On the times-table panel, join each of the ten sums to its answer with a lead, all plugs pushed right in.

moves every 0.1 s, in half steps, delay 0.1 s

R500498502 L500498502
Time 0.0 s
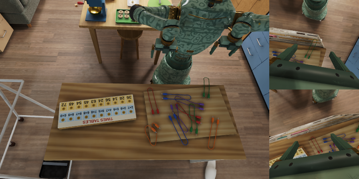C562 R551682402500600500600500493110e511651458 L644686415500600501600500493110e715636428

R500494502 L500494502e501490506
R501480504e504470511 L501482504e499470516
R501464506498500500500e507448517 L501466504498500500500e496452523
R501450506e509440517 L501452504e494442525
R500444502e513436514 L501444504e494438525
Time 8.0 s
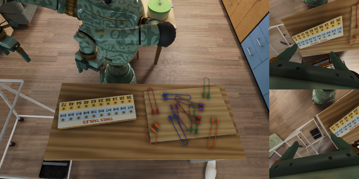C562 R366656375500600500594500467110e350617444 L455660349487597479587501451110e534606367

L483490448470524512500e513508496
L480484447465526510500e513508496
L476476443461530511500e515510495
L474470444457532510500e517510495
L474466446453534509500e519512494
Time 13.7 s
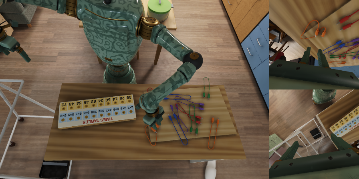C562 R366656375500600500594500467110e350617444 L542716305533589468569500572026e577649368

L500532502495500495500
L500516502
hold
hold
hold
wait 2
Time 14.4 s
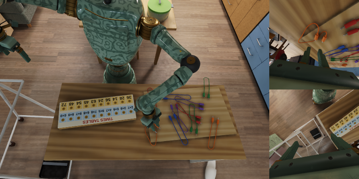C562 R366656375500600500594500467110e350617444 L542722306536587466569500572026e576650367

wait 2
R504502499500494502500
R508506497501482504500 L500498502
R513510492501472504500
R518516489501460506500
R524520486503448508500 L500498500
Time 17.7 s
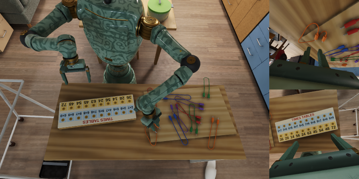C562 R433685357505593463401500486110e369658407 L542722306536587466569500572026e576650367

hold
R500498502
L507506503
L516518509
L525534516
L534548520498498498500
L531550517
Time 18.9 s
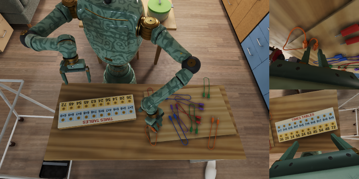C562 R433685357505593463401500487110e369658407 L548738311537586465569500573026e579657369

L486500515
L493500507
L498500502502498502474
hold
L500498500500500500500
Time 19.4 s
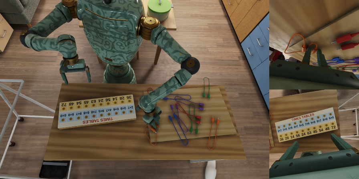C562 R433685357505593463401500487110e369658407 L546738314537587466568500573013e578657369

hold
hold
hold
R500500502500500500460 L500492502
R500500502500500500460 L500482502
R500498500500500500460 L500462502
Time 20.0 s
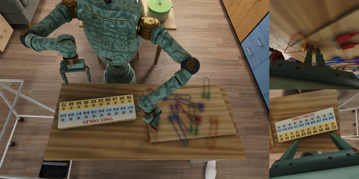C562 R433685358505593463401500487093e369658407 L546737314537586466568500573013e579656369

R500498500500500500467 L500436502500496502500
L500410500503488504500
L500390500507480507500
L500376502510468510500
L498374502511456514500
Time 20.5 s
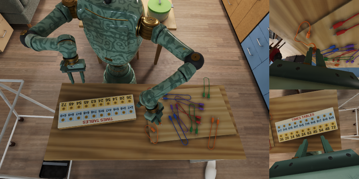C562 R433685357505593463401500487045e369658407 L546714314536589472559501580013e582647372

L494372501510446521500
L486374502509440525500
L474374503509440527500
L462374501505446530500
L445370502501454530500
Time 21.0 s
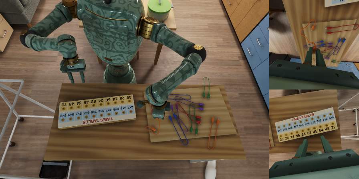C562 R433685357505593463401500487045e369658407 L542679314523597497511501599013e575633370

L434374504499466531500
L421376502499478529500
L409376502497488529500
L395384503495494529500
L385404503495498529500
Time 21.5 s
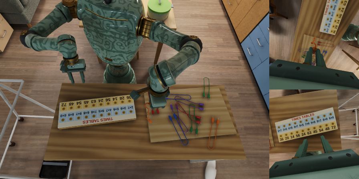C562 R433685357505593463401500487045e369658407 L520644314495600499486500599013e561618367

L378426502495500529500
L378454500495502529500
R499504496494500499500 L378478500494502532500
R496512487486500499500 L380494499494500532500
R493522475479498496500 L382500501495500531500
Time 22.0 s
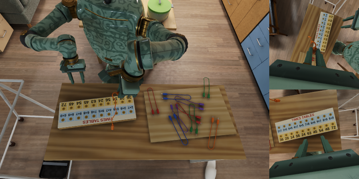C562 R433685357505592461401500487045e369659407 L490630315470595496486500599013e547616363

R492528467471498495500 L388502500495500531500
R491532461464500494500 L394502499494500532500
R493534461464500494500 L404502499494500532500
R493534461464500494500 L413502502495500531500e467548477
R491532459462500495500 L421500500495500529500
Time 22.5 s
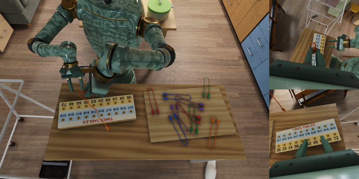C562 R431694346510576436401501486045e367682415 L458630315442581492486500599013e535629355

R489534459462500495500 L429502499493500530500
R491532461463498497500e500558547 L439500501494500532500
R494528469467498498500e502548542 L449500501495500529500
R495522474473498497500 L455500500497500527500
R495516485483500497500 L462500501496500523500
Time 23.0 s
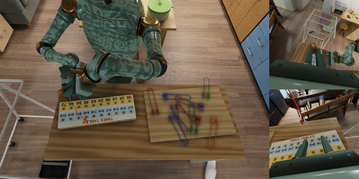C562 R428703336512552415401500485045e367696426 L440630315422562489486500599013e531641352

R497506494 L470500501497500519500
L480498502499500514500
R502498500498500500500 L488500502497500509500
L494500501499500504500
hold
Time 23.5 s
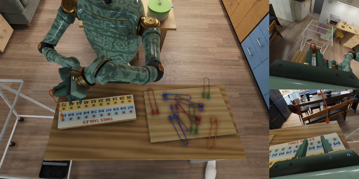C562 R428704334513547412401500486045e367697427 L433630315415551488486501599013e529647351

L500498502
hold
hold
hold
hold
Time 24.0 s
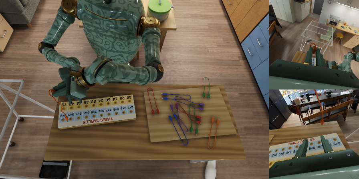C562 R428704334513547412401500486045e367697427 L433630315415550488486500599013e529647351

hold
hold
hold
hold
hold
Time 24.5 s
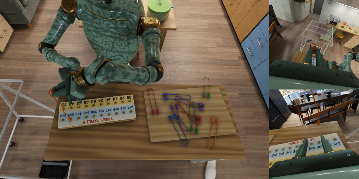C562 R428704334513547412401500486045e367697427 L433630315415550488486500599013e529647351

hold
hold
hold
hold
hold
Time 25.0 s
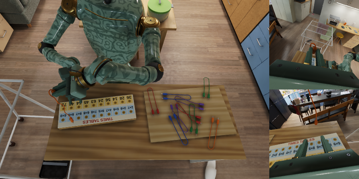C562 R428704334513547412401500486045e367697427 L433630315415550488486500599013e529647351

hold
hold
hold
hold
hold
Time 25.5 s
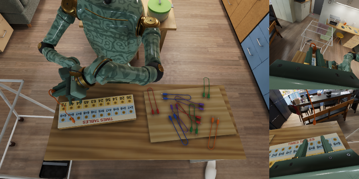C562 R428704334513547412401500486045e367697427 L433630315415550488486500599013e529647351

hold
hold
hold
hold
hold
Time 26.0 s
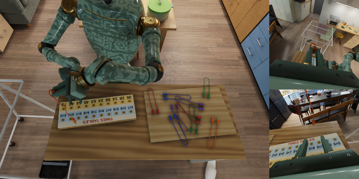C562 R428704334513547412401500486045e367697427 L433630315415550488486500599013e529647351

hold
hold
hold
hold
hold
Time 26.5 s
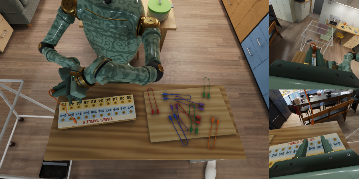C562 R428704334513547412401500486045e367697427 L433630315415550488486500599013e529647351

hold
hold
hold
hold
hold
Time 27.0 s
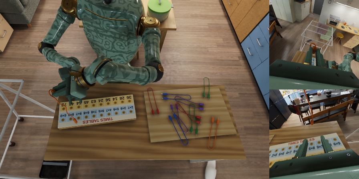C562 R428704334513547412401500486045e367697427 L433630315415550488486500599013e529647351

hold
hold
R503496483491500497500
R505494462481500497500
R509492439471500495500
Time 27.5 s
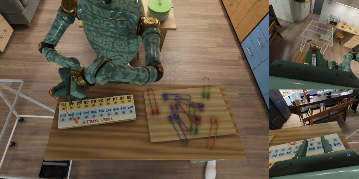C562 R428704331513542410401500486045e368698427 L433630315415550488486500599013e529647351

R513488425464500494500
R514494420469500495500
R513498426477500496500
R510500443487500498500
R506502464496500501460
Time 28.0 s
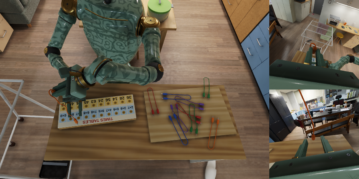C562 R431703311514519403401501486045e379701420 L433630315415550488486500599013e529647351

R503502483498498500460
R501500496500500500473
R500498500500500500500
hold
hold
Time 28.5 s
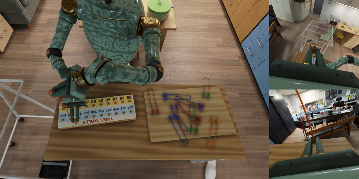C562 R431703308514518403401500486013e380700419 L433630315415550488486500599013e529647351

R501498504 L498502502
R497498517506500501500 L488514502
R492498534514500501500 L476528502
R483498552525500504500 L464544502
R478498571535500504500 L452562503
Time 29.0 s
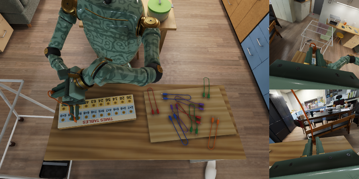C562 R430703313514525404401500486013e374698420 L430635316415550488486500599013e527650351

R476500590544500506500e450470517 L440578503
R473508600548500508500 L431588502
R479536585540500507500 L425594503
R486566557527500505500 L423596504
R493574530515500503500 L423600502e441556521
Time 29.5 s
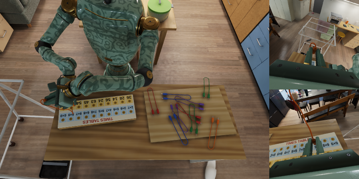C562 R424708335512558420401500485013e364693426 L411658316415551488486500599013e514663353

R496564509506500501500 L425598501
R500548502 L427594503
R502532502 L431590502
R500514502 L443574502
R500504502 L454562502
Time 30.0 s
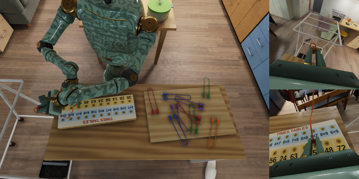C562 R424723338512562423401500485013e365697430 L391684317414550488486500599013e497673361

L466546502
L476532500
L488514500
hold
L502498500
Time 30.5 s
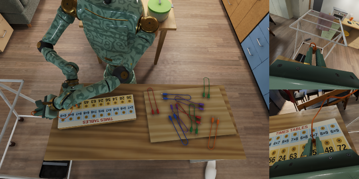C562 R423723338512562423401500485013e365697430 L384694317414550488486500599013e490674365

hold
hold
R502500502
R505502503
R503504504
R500508502
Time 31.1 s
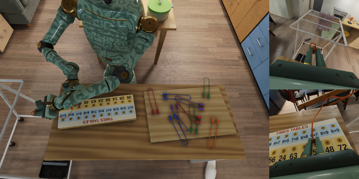C562 R424723338512562422401500486013e365698430 L384694317414550488486500599013e490674365

R500512502
R502512502
R502510500
R500510500
R500514500
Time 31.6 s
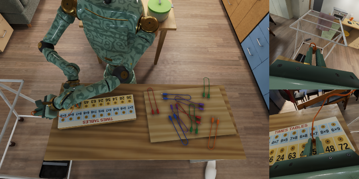C562 R424726338512562422401500485013e365699430 L384694317414550488486500599013e490674365

R500518500
R500516500
R500520500
R500524500
R500528500
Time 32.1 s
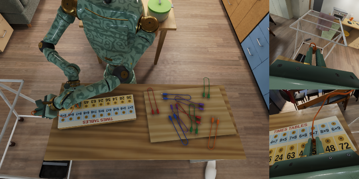C562 R424727338512560421401500485013e366700431 L384694318414550488486500599013e490674365

R502532500
R502528500
R500530500
hold
hold
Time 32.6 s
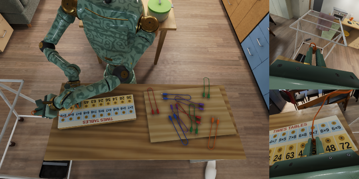C562 R424728338512560421401500486013e366700432 L384694318414550488486500599013e490674365

R500516500
R502504500506500501512
R502500500
hold
R500496502
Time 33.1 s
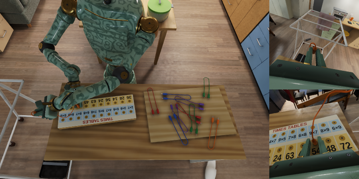C562 R424728338512562422401500485025e366700431 L384694317414550488486500599013e491674364

R499496504 L500502502
R496486513 L495514505
R496470525 L490526510500498502500
R491448540502500500500 L490542514
R485430553506500501500 L504554513
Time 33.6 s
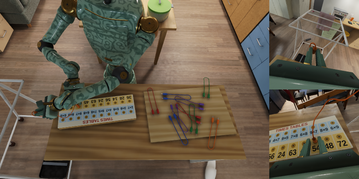C562 R423721343512562422401500486025e362697433 L382700319414550487485500599013e490677366

R482416558509500503500 L543548502
R478408561511500502500e466452502 L582540491
R480412558513500502500 L596538489
R483424550511500502500 L586542493
R486444537508500501500 L554550496
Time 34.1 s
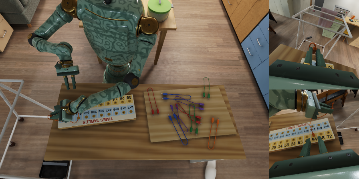C562 R418699359511569428401500485025e353684434 L401712317414549487485500599013e509690363

R490462524506502501500 L524554500
R494480511 L509546503
L502532502
R500498502 L500516502
hold
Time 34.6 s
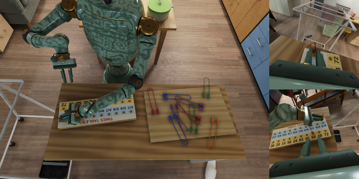C562 R416694362510571430401500486025e351679433 L404723318414549487485500599013e511695366

hold
R500500500
hold
L499502504
L497504509
L496506511
L496506509
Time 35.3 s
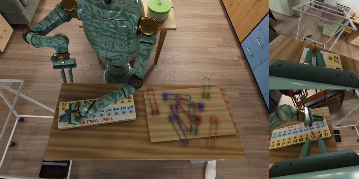C562 R416694362510571430401500486025e351679433 L403723319414549487485500599013e511696366

L497508507
L500510502
L502510500
L500510500
L500510502
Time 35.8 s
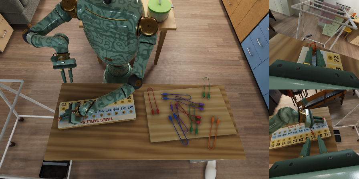C562 R416694362510571430401500486025e351679433 L403726319414550487485500599013e510697367

L500510502
L502514500
L502518500
L500520500
L500520500
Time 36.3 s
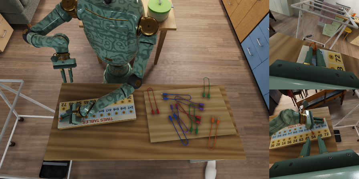C562 R416694362510571430401500486025e351679433 L403728320413548487485500599013e510697368

L500524500
L500528500
L500532500
L502530500
L502530500
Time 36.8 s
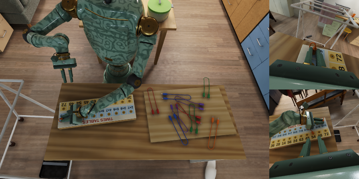C562 R416694362510571430401500486025e351680433 L403729320413547487485500599013e509698369

hold
hold
hold
L502514500e494500503
L502504500503500491512
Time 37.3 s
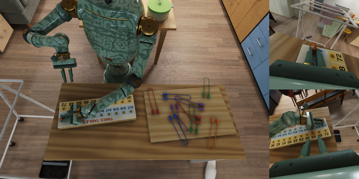C562 R416694362510571430401500486025e351680433 L403730320413547487485500599013e509699369

L500502502
L500500500
hold
L502498500
L511492502500500502500
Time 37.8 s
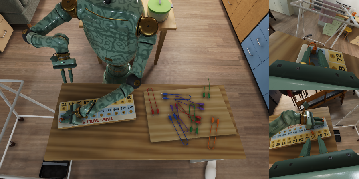C562 R416694362510571430401500486025e351679433 L403730320414550487485500599025e509698369

L519484503
L523476504499500504500
L525470506
L530458507500500502500
L534440506500500502500
